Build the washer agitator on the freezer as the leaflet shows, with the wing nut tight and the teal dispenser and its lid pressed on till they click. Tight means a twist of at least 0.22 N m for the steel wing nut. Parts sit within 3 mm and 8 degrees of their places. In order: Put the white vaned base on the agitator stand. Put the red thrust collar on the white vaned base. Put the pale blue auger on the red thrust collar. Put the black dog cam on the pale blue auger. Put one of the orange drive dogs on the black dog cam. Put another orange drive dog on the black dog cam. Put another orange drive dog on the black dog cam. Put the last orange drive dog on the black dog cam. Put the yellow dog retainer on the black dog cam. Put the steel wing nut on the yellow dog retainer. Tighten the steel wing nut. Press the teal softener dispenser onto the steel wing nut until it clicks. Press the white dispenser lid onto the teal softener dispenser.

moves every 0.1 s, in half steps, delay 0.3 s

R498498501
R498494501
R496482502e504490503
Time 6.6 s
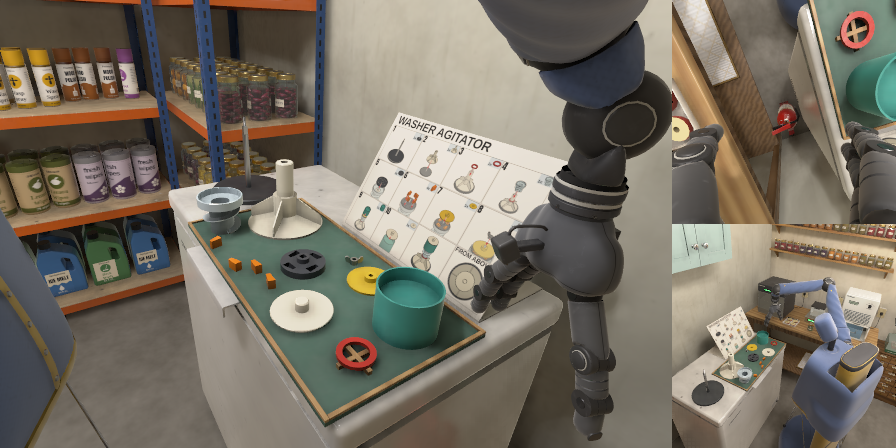C527 R555578330500600499482501598152t500408677i515590678m485590678e485472247

R496466502e504474503
R497454504e504464503
R496448502e502460504
R498452501e504462503
R498454501e505464502
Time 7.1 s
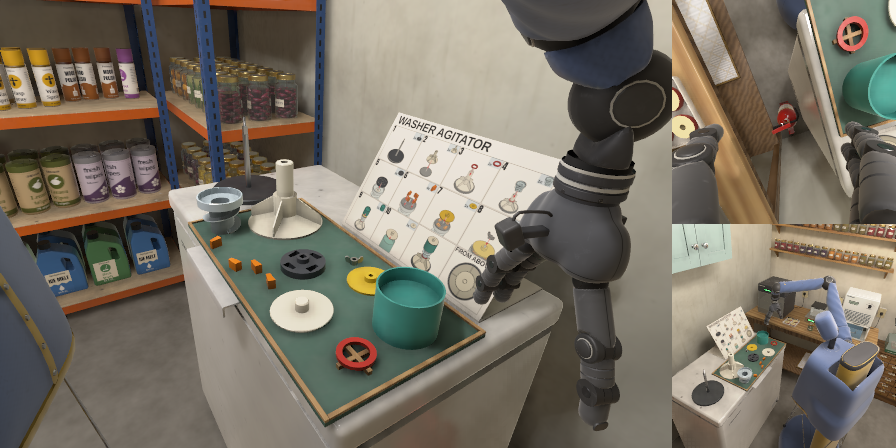C527 R555573330500600499482501598152t500408677i515590678m485590678e485469247

R498458501e505464502
R496456502e504464503
R496458502e504466503
R496462502e505468502
R496462502e505468502
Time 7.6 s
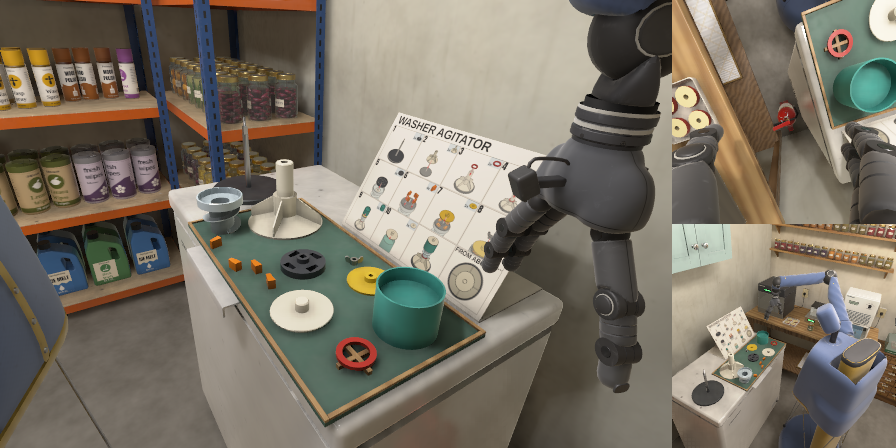C527 R555560330500600499482500598152t500408677i515590678m485590678e485457247

R498460501e505466502
R498464501e507468501
R496474502e509476500
hold
hold
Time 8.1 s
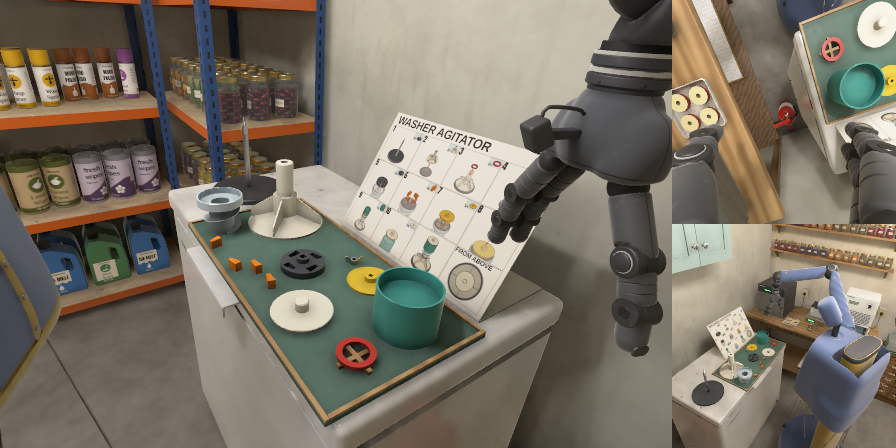C527 R555550330500600499482501598152t500408677i515590678m485590678e485446247

hold
hold
hold
B500501500
B497505503
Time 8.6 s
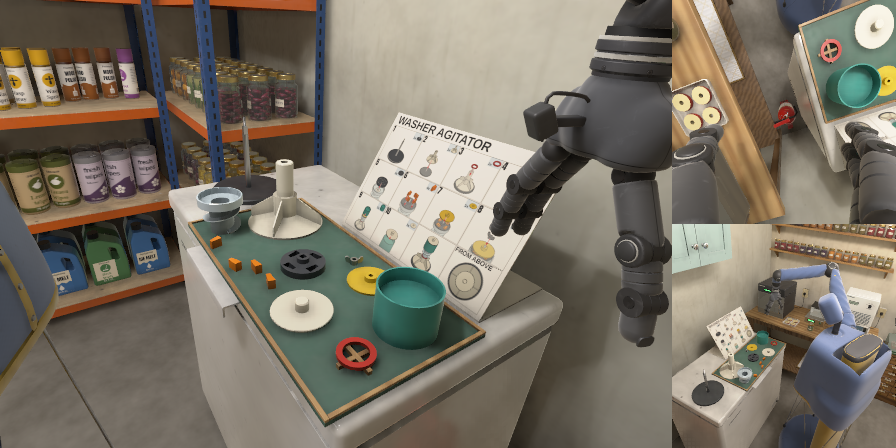C527 R555548330500600499482500598152t500408677i515590678m485590678e485442247

B491513509
B485521515
R493492508 B480529520
B475537524
B470542528
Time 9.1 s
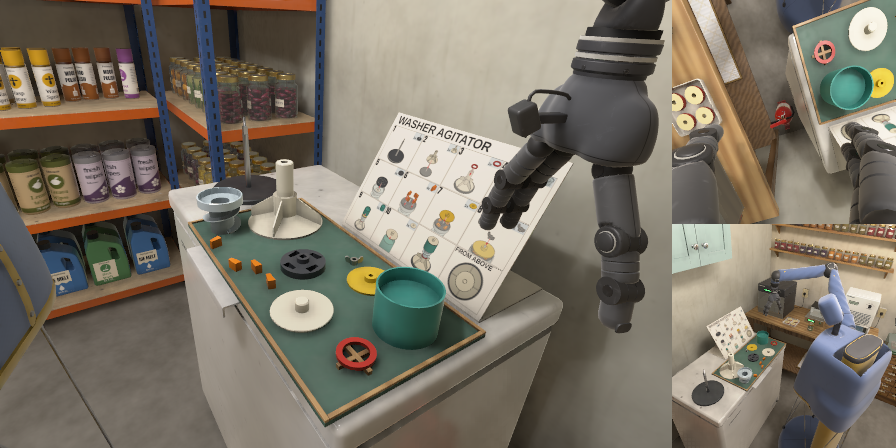C527 R552548337499600500480500598152t500408677i515590678m485590678e484442251

B466547532
B464551535
B463553536
B462554537
B462554537
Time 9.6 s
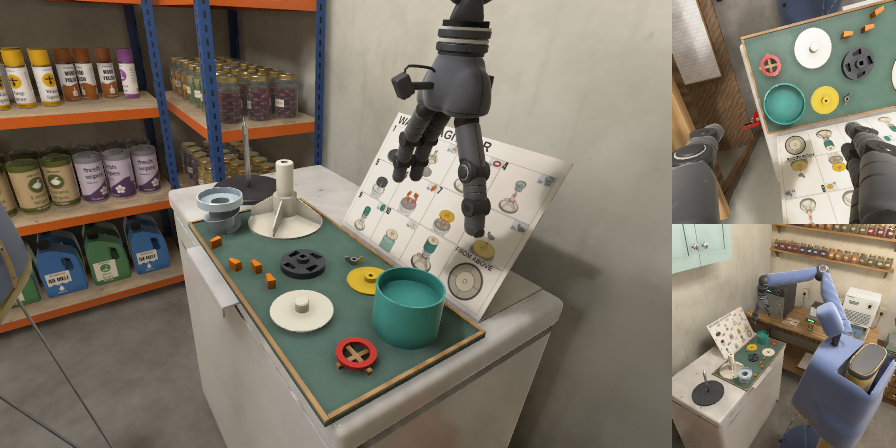C527 R530548378500600499469500595152t500408677i515590678m485590678e473442282

B464551535
B467547532
B470543529
B474537525
B479530520
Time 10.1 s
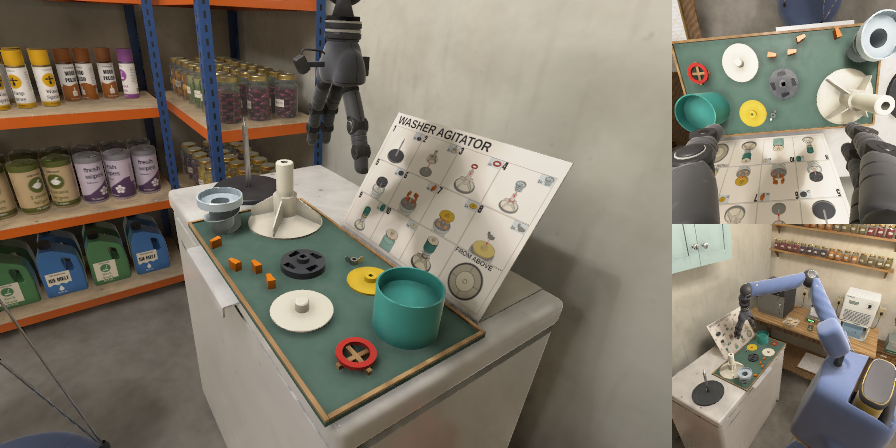C527 R496548427500600499456501590152t500408677i515590678m485590678e453442324

B485523515
B490514510
hold
hold
hold
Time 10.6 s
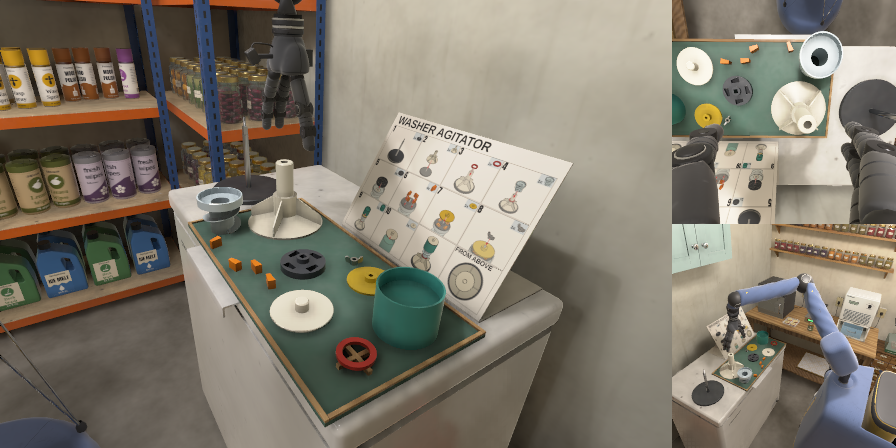C527 R473548452500600499449501586152t500408677i515590678m485590678e437442349

hold
hold
hold
hold
hold
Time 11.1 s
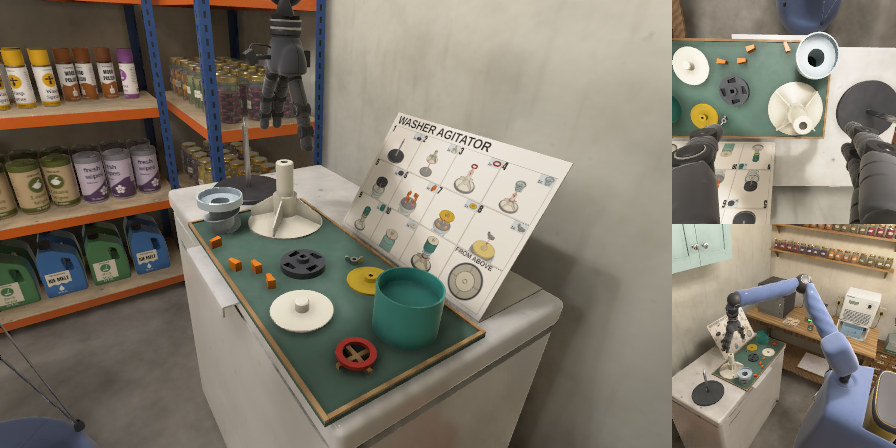C527 R473548453500600499449500586152t500408677i515590678m485590678e435442351

R496498502500498500500t500504500i500496500m500496500
R496500505500496500500t500512500i500488500m500488500
R495502507500494500500
R495504507500494500500t500510499i500490499m500490499
R495504507500494500500t500508499i500490499m500490499
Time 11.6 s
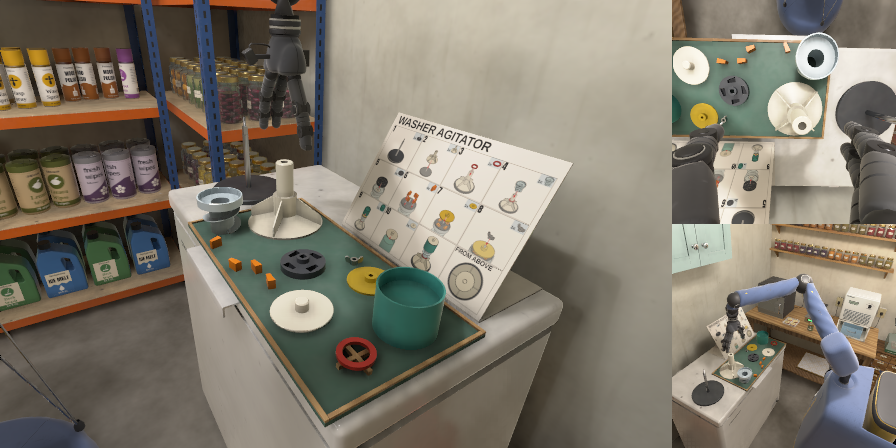C527 R472548453500600499448500586152t500411677i515588678m485588678e435442351

R497504506500492500500t500507500i500489500m500489500
R497504506500492500500t500506500i500488500m500488500
R495506507502492499500t500506500i500487500m500487500
R493508508501490497500t500507500i500488500m500488500
R493508508499488498500t500508500i500488500m500488500
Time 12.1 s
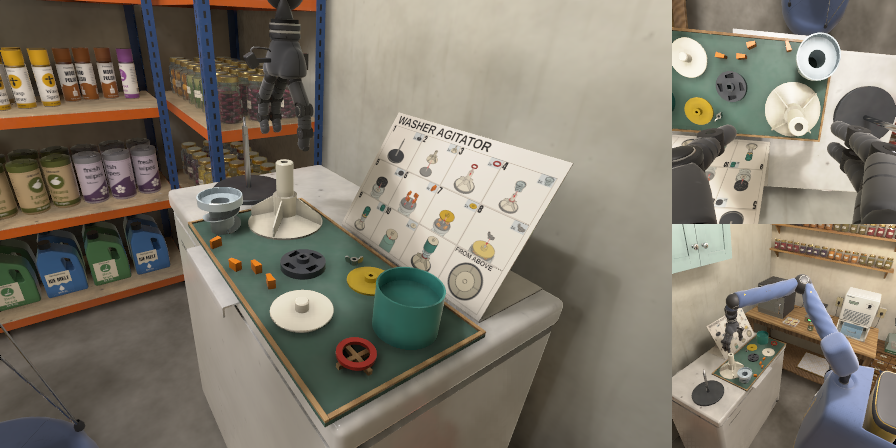C527 R472550455500600499442500582120t500426677i515569678m485569678e436443353

R494510510500488500500t500508500i500488500m500488500
R495512512500488500500t500509500i500488500m500488500
R494510510500488500500t500509500i500488500m500488500
R494510510500488500500t500510500i500490500m500490500
R495508507500490500500t500510500i500495500m500495500
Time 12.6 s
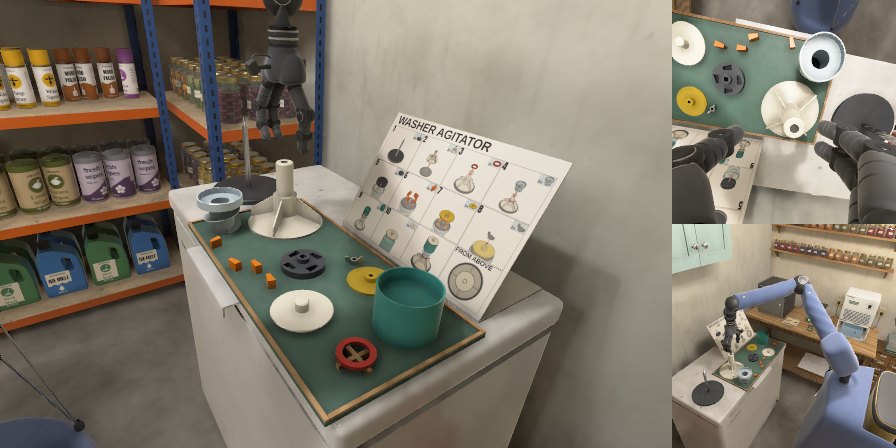C527 R471553457500600499434501575091t500437677i515551678m485551678e436444354

R495508507500490500500t500511500i500496500m500496500
R495506507502492499500t500512500
R495506507502492499500t500503500i500496500m500496500
R497504506500492500500t500514498i500487498m500487498
R497504506500494500500t500503500i500498500m500498500
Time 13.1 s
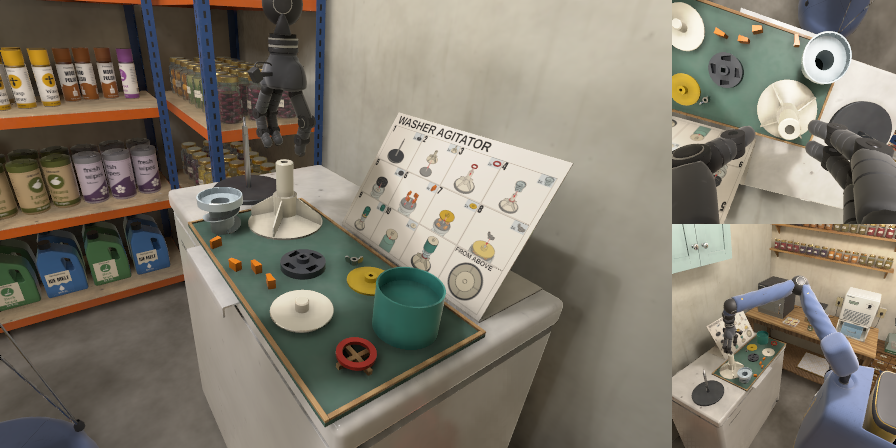C527 R471557460500600499427500568065t500452677i515540678m485540678e437445357

R496502505t500515497i500492498m500492498e501502506
R496502502500498500500t500497501i500507501m500507501
R496500502t500497501
R496500502
R496498502
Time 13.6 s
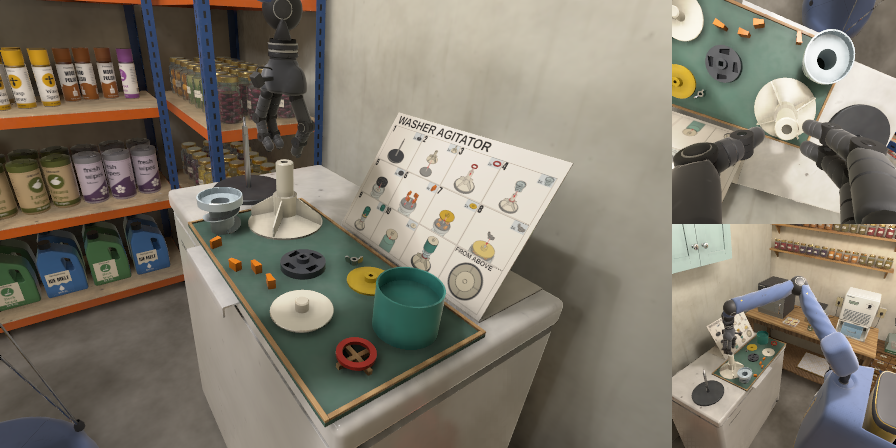C527 R471559461500600500423500564043t500466675i515532677m485532677e437445358

Ri500501500m500501500
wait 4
R495496503
R493494504
hold
hold
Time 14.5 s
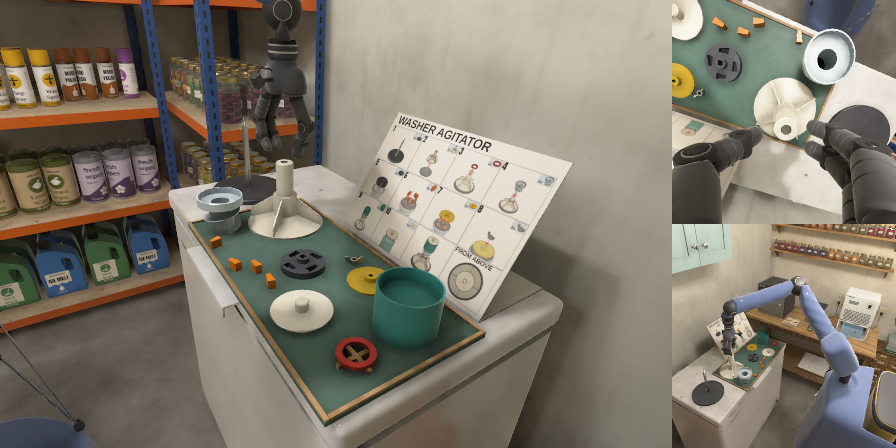C527 R470559461500600500423500564055t500461677i515539678m485539678e437445359

hold
R500514500
R501528502
R501536502
R499534503502500499500
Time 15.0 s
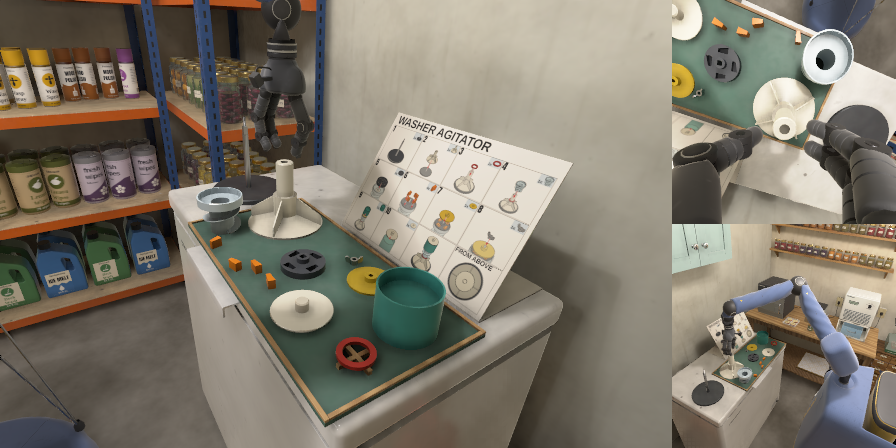C527 R470559462500600500423500564055t500461677i515539678m485539678e437445359

R496532502
R496530500t500503500i500496500m500496500e512518505
R496522500t500508498i500494499m500494499
R496510500t500503500i500497500m500497500
R497502499t500509498i500494499m500494499
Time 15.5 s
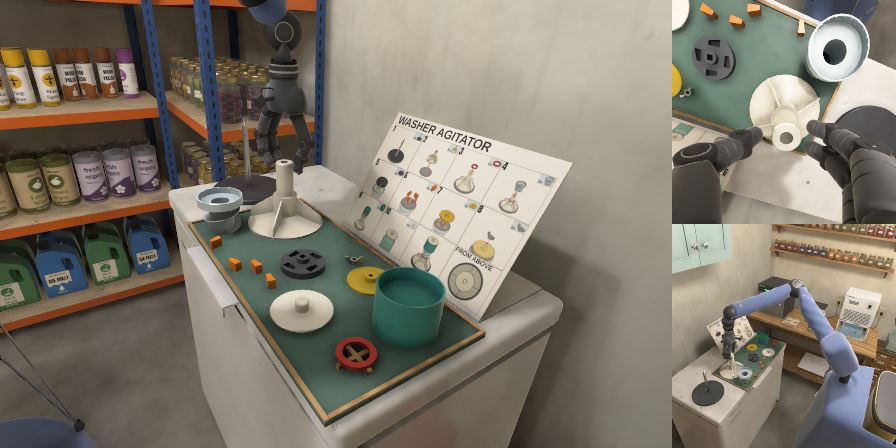C527 R471569462500600500423500564055t500461677i515539678m485539678e441450359

Rt500498501i500500501m500500501
hold
Rt500505501i500494501m500494501
Rt500512500i500488500m500488500
Rt500512500i500487500m500487500
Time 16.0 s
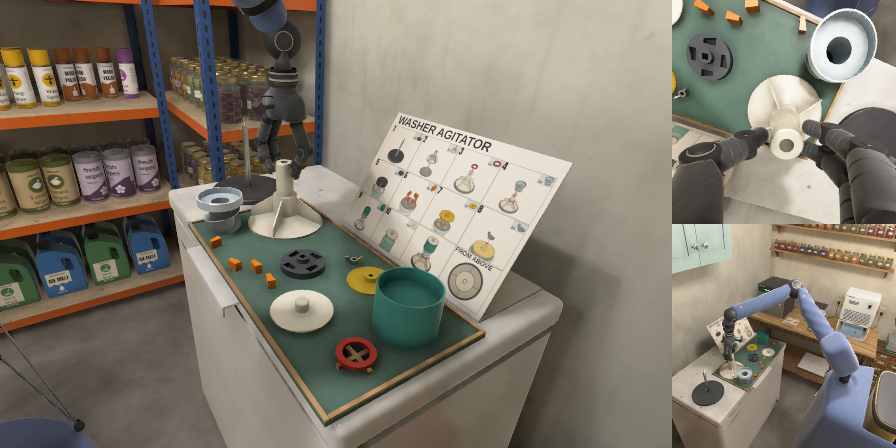C527 R471572462500600500423500564043t500467676i515533678m485533678e442452360

Rt500508498i500493498m500493498
Rt500520491i500485494m500483493
Rt500532483i500476489m500474488
Rt500527487i500480492m500477491
Rt500523490i500483494m500480493
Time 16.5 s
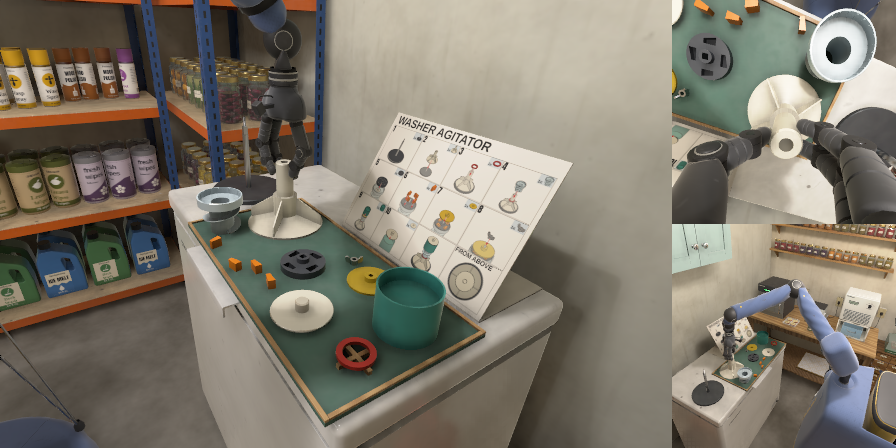C527 R471572462500600500423500563031t500473677i515525679m485527679e441452360

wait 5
R496494502
hold
hold
hold
R498466501500506500500
R498434501500514500500
R495408503499524498500t500526488i500481492m500477491e476466502
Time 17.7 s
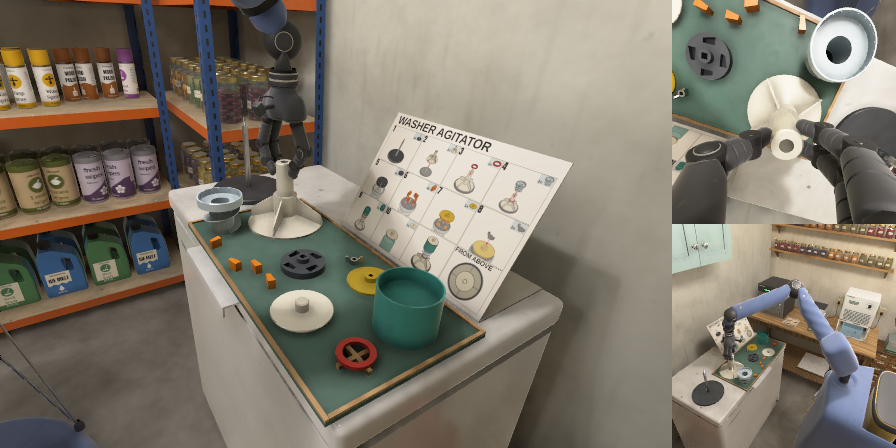C527 R471572462500600500423500564028t500474676i515524678m485527678e442452360

R489392506497534499500t500530486i500478491m500474490e470460507
R489386513498540501500t500533484i500475490m500472489e471462513
R487388518500542500500e472464520
R482396526498540501500e456452533
R475400534498538501500e445444546
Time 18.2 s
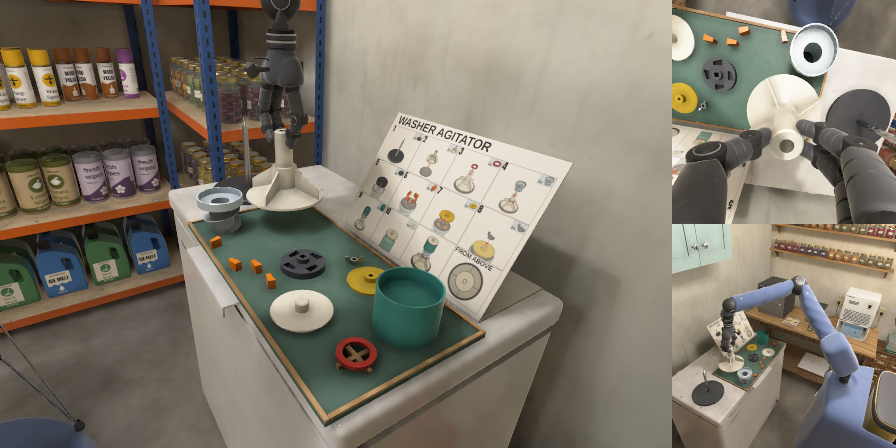C527 R470551463501600500439500579028t500475676i515524677m485527678e437445359

R467402545498540501500e438444554
R462412552500540500500e439452560
R460430560500536500500e450468563
R460452560500530500500e455474563
R467474548500518500500e466484550
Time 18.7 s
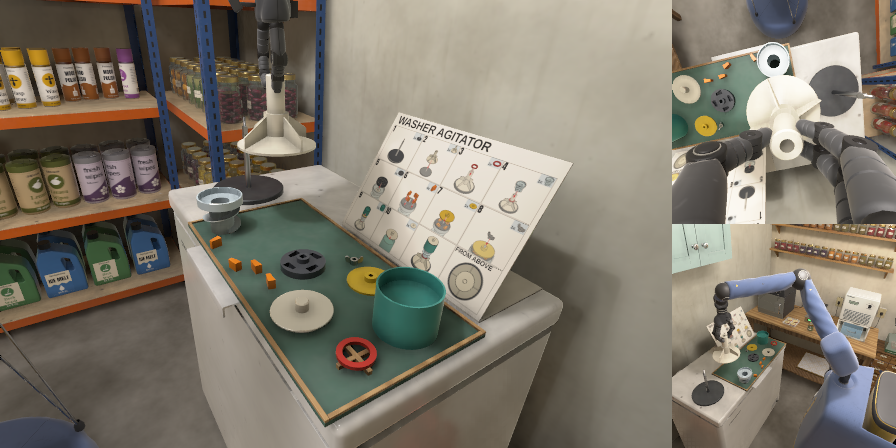C527 R464524472500600500474500597028t500475675i515524677m485527678e423430367

R476490531500508500500e488500532
R487496514e500506516
Re502504508
hold
hold
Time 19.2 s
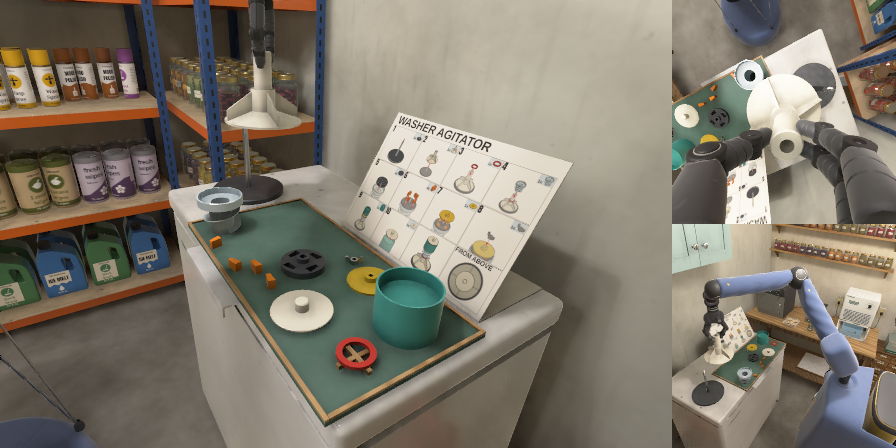C527 R456516485500600500493500600028t500475675i515524677m485527678e412423380

hold
hold
R496496502
R496498502
hold
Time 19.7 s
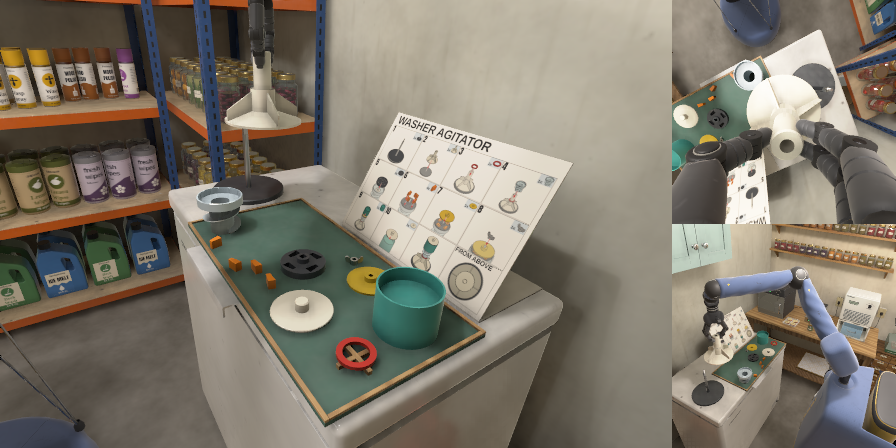C527 R456516485500600500493500600028t500475675i515524677m485527678e412423380

R496494500
hold
hold
R487486514
R476478531
R463480554
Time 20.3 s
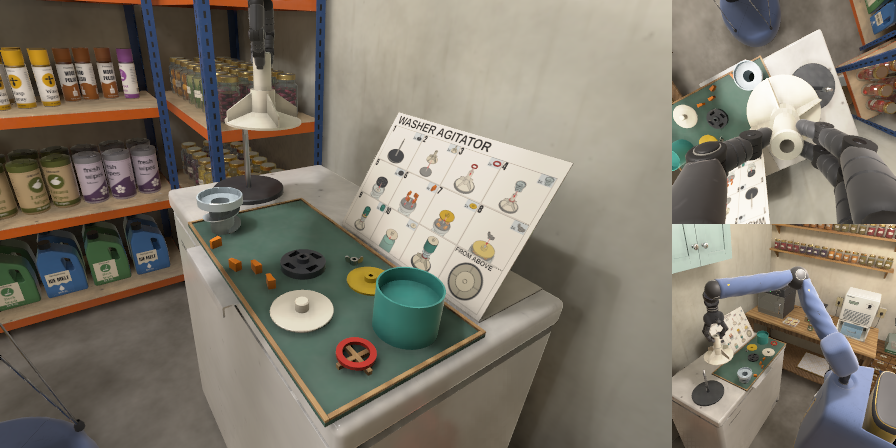C527 R456516485500600500493500600028t500475675i515524677m485527678e412424380

R454486566
R450494572e474508569
R452498571e474510566
R456500562e481514558
R463502550m500471488e489516547
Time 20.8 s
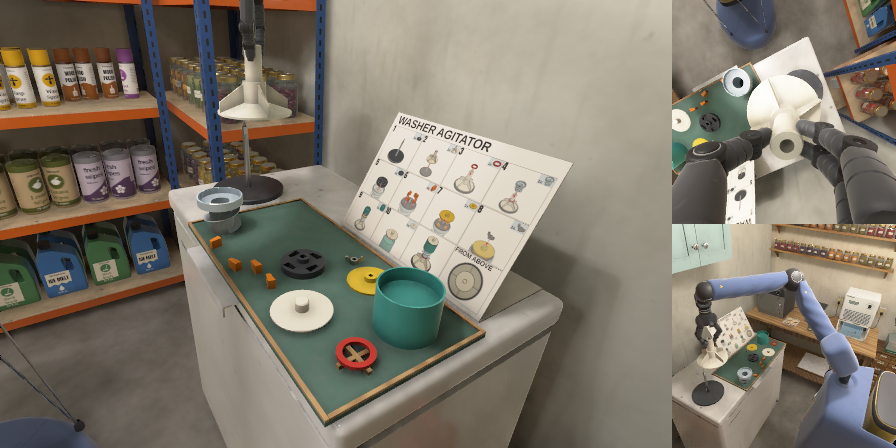C527 R447513498500600500493500600028t500475675i515524677m485527678e408424390

R475506534e496516534
R485510522e502514524
R490514510e509514513
R494518501e515514503
R496522500e517516502
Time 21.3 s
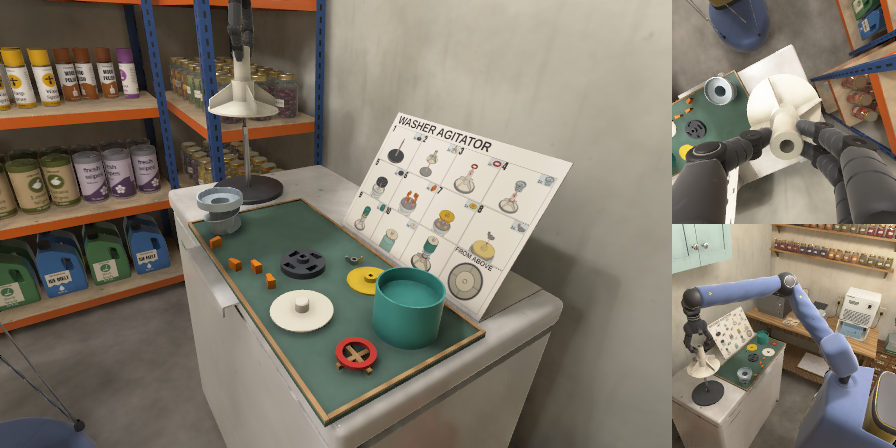C527 R439516512500600500493500600028t500475675i515524677m485527678e403426403

R496524500e518516504
R496524500e518516504
R496524502e516518505
R496522502e516518505
R497522499e516516505
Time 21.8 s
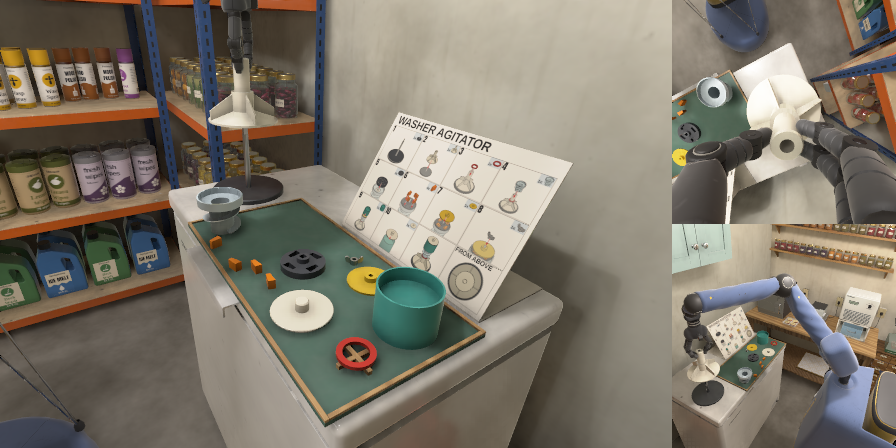C527 R438523513500600500493500600028t500475675i515524677m485527678e406429404

R497524499e516516505
R496530500e519520506
R496554500e530532504
R496580500e540544506
R498594501e544552510
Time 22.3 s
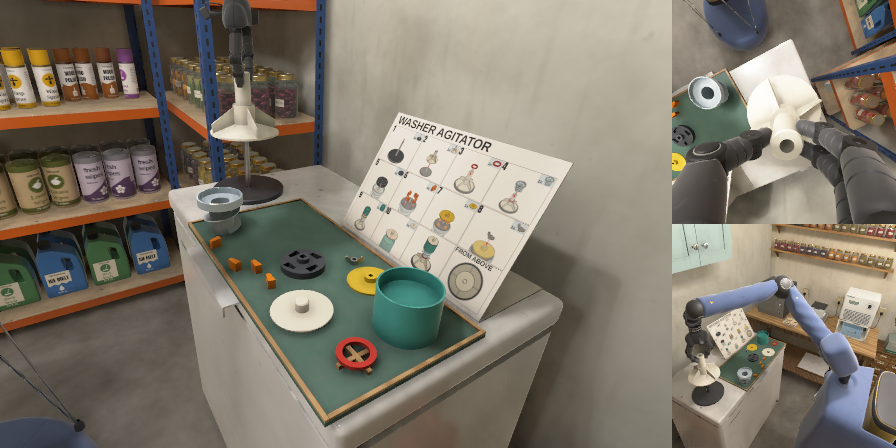C527 R438532513500600500493500600028t500475675i515524677m485527678e411433403

R496594500e542554511
R496592500e538554511
R496588500e534552513
R496560502e525538512
R496532502e514524508
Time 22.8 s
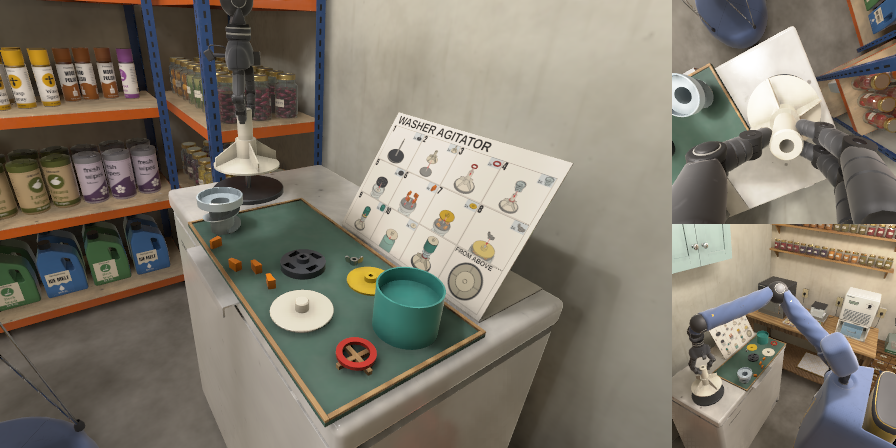C527 R438556513500600500493500600028t500475675i515524677m485527678e421444404

R496512502e506514506
R496506502e504510507
Re501506506
hold
hold
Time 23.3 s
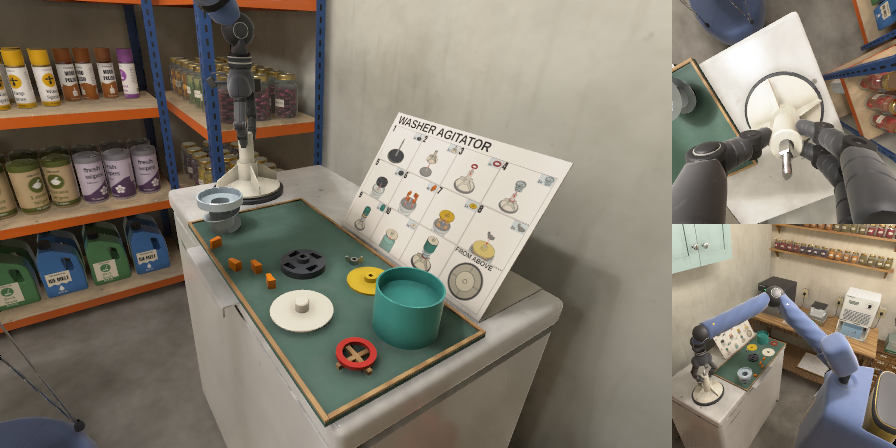C527 R438570512500600500493500600028t500475676i515524677m485526678e426452405

hold
R496498502t500517494i500488496m500485495
Rt500501500i500499500m500499500
Rt500499500i500501500m500501500
Rt500498500i500503500m500503500
Rt500497500i500504500m500504500
Rt500494500i500509500m500507500
Rt500493500m500505500
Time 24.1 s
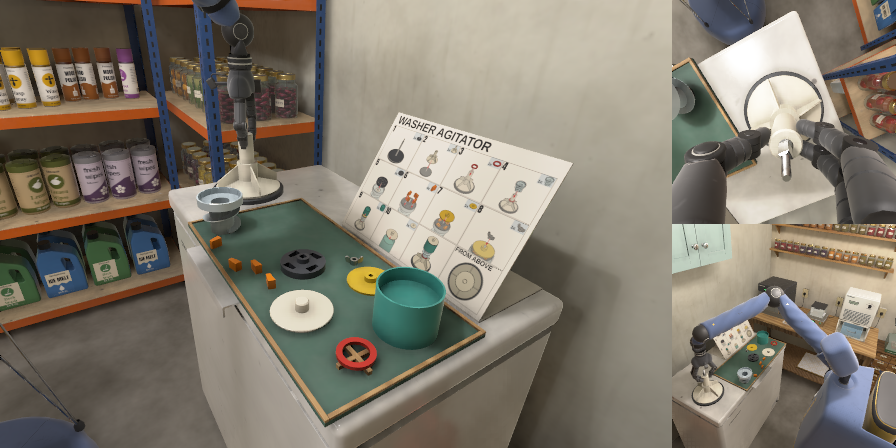C527 R438570513500600500493500600031t500472676i515525678m485527678e426452406

Rt500495500
hold
hold
hold
hold
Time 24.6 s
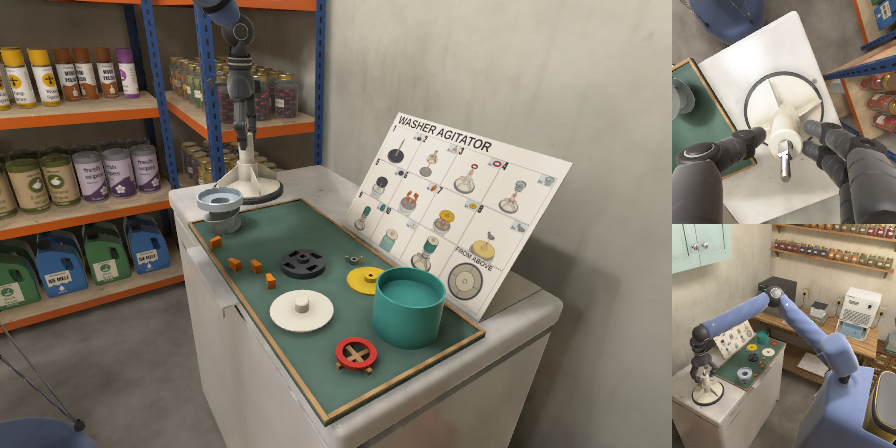C527 R438570513500600500493500600047t500464676i515534678m485534678e426452406

R497470499
R497440499t500495500i500505500m500505500
R497414499t500488500i500512500m500512500e470460496
R499404498e465454494
R507416480500494500500m500508500e476458481
R519436456500488500500
R530458429500484500500
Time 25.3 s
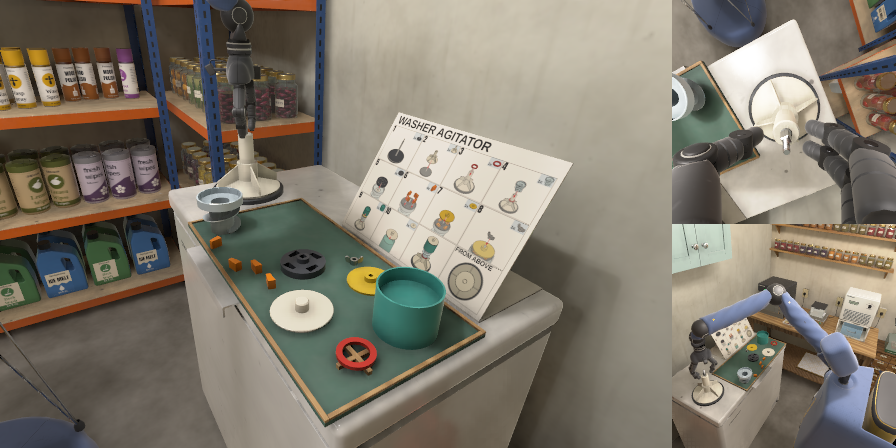C527 R438559512500600500493500600056t500460676i515539678m485538678e423446404

R536474412498480501500
R540482406498478501500e512478425
R540484406499478498500e508478423
R538488407499480498500e511484424
R540492406498480501500e509488425
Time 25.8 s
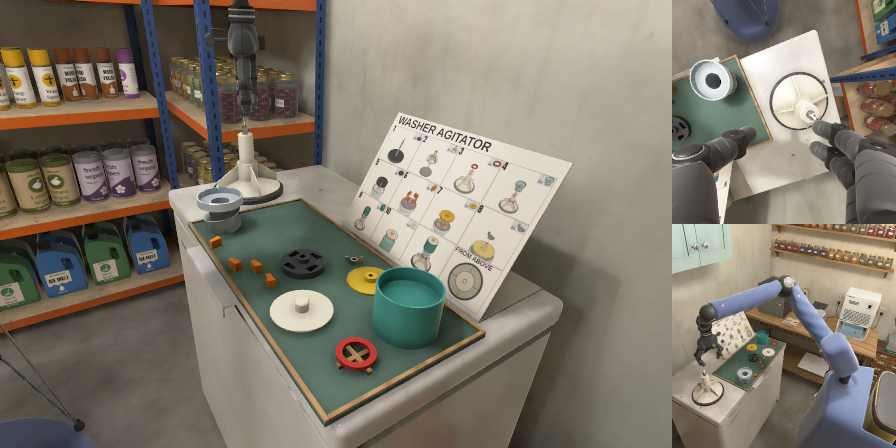C527 R445544498500600501481499598071t500452676i515546678m485546678e422436389

R540494406498480501500e512496425
R542496405499480498500e529514419
R542498405499480498500e528518421
R542500405497480499500e513508427
R538502407497478499500e504502432
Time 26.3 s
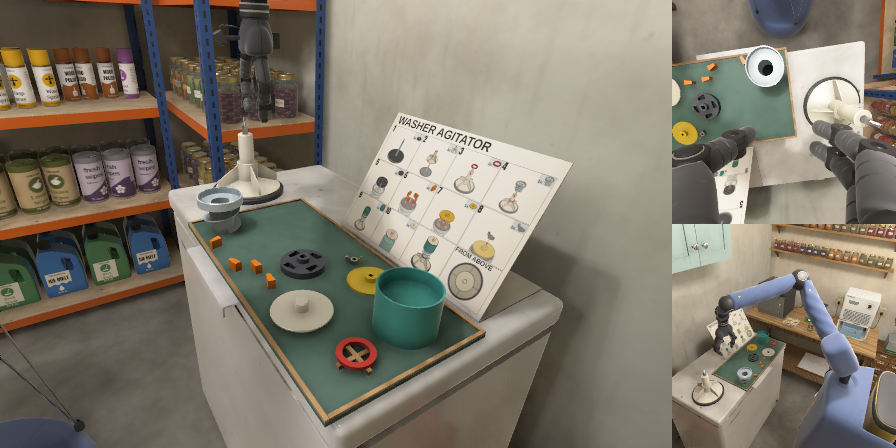C527 R456541471500600501461499592071t500452676i515546678m485546678e424431364

R538502407497478499500e501502431
R540506406497480499500e513518427
R542506405499480498500e522532422
R542510405500480500500e514528424
R540512406498480501500e501516436
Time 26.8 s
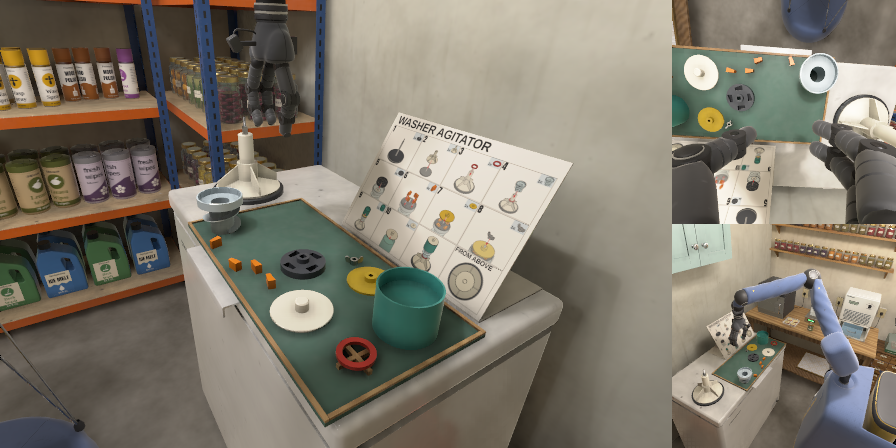C527 R468542444500600501443500582071t500452676i515546678m485546678e428433341

R537512409497480499500e498514442
R537514409499480498500e497514440
R539518408499480498500
R540522406499480498500e509536436
R541526407497480499500e517550434
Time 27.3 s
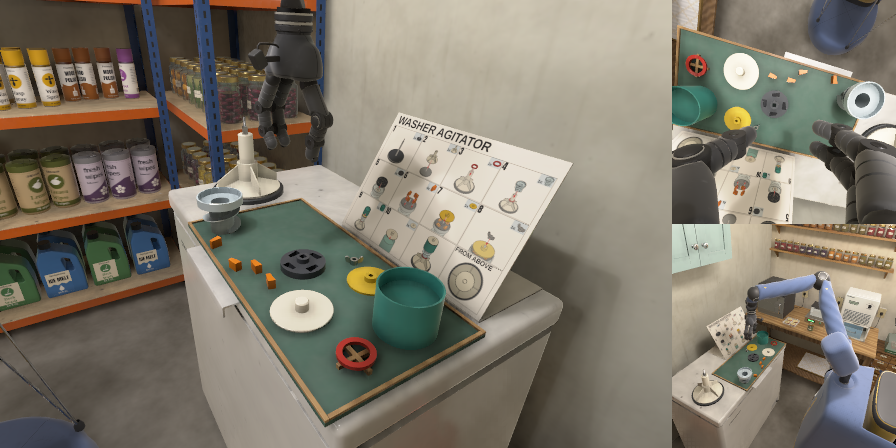C527 R481546417499600501428499569071t500452676i515546678m485546678e429439320

R540528410497480499500e510542442
R538532411499480498500e501532447
R535534413498480496500
R534538416498480496500e509548450
R534548416497480499500e516562446
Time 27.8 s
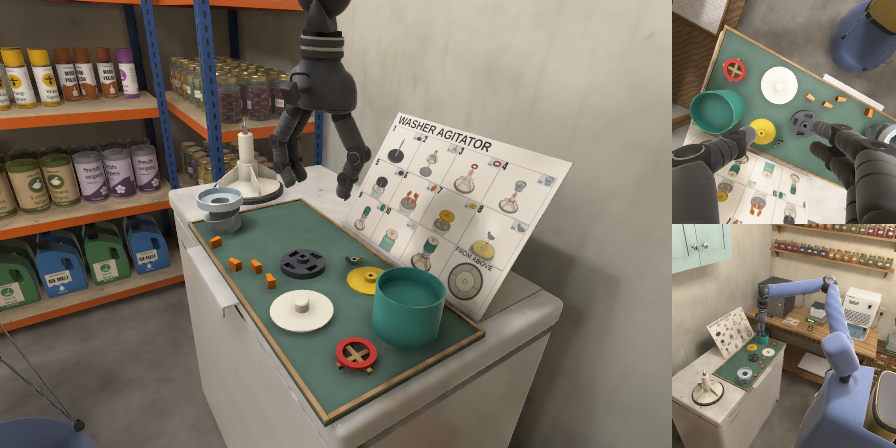C527 R492554390499600501415499553071t500452676i515546678m485546678e430448301

R532556421497480499500
R531564426499478498500
R527572436499478498500
R521578446499482498500e517566468
R516580462499488498500e521580468
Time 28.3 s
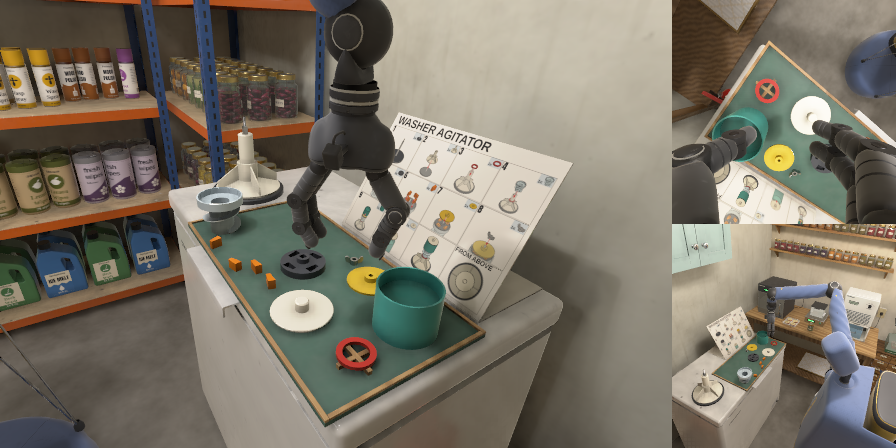C527 R503567367500600500406499535071t500452676i515546678m485546678e431460286

R509576475499492498500e521582472
R502558487e519568481
R498538496e512544489
R497516499
hold
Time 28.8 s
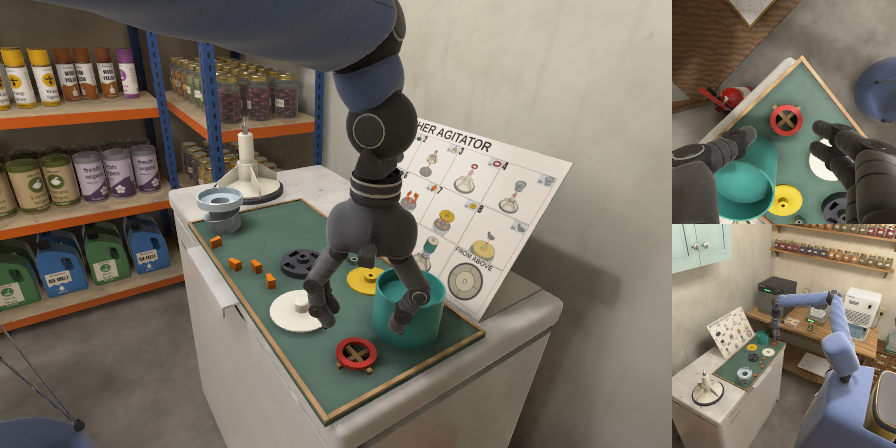C527 R509589353499600500402499520071t500452676i515546678m485546678e435478277

hold
hold
hold
hold
hold
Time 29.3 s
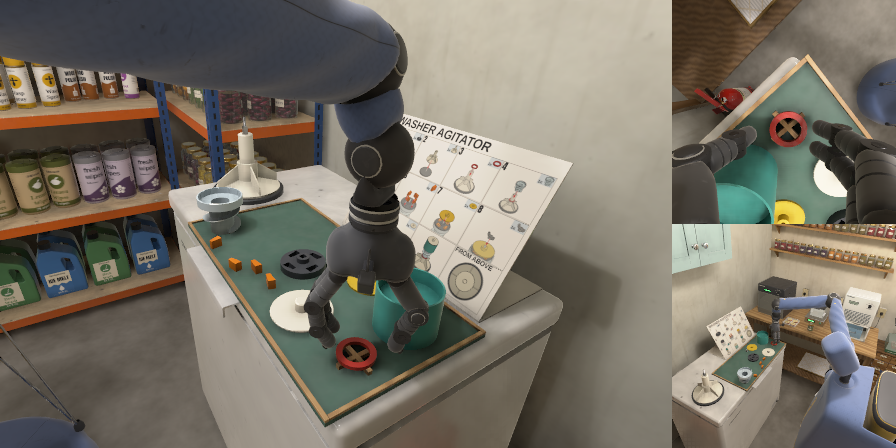C527 R509595352500600500402500520071t500452676i515546678m485546678e437483275

R499494503
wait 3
R490508503
R486522503
R490530503
R494532501t500504500i500496500m500497500
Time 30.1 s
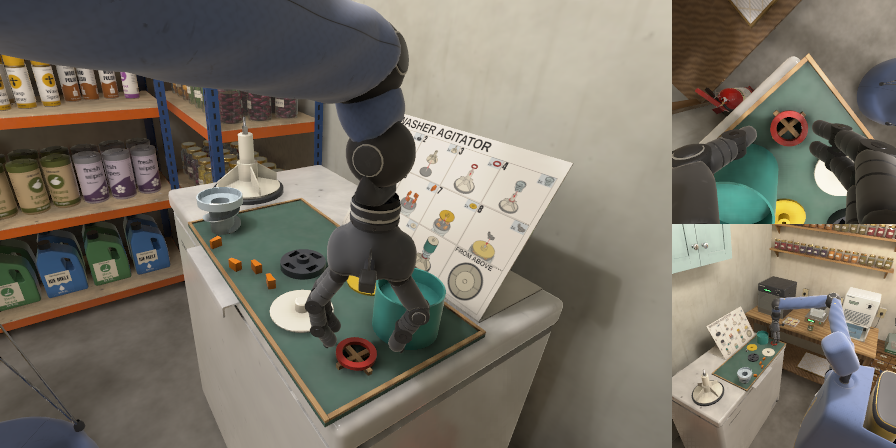C527 R509594353500600500402500520071t500452676i515546678m485546678e437483275

R496524500i500497500e507526496
R498510501t500503500m500497500
Rt500504500i500497500m500496500
Rt500508499i500493499m500493499
Rt500513498i500489499m500489499
